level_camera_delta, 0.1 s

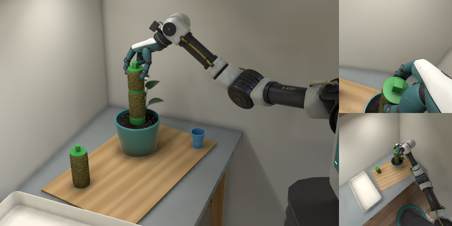R -118 690 1517, -28 90 -33, -80 -3 59, 45, tips 15 15 124, 23 74 125, 5 76 125, -10 43 56, -22 41 51. Base. Camera 1002, 0 49 87, 100 0 0

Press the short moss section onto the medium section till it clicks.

R502516499500500499485t502536490i498483496m500481494r500500500l501499501 B500500500
